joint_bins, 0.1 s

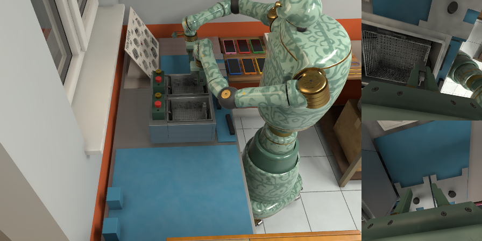R joints 68 62 -69 100 111 -107 70, 460 -358 136, 0 0 -100, 0 -100 0, 50. L joints 71 -13 -72 72 105 -128 34, 417 -127 155, 0 -1 -100, -100 0 0, 15. Torso joints 369. Base. Camera 552 1066 1226, -2 -66 -75, -100 4 -1

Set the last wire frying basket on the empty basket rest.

128 128 128 128 128 128 128 115 128 128 129 128 128 128 127 61 128 128 128 128
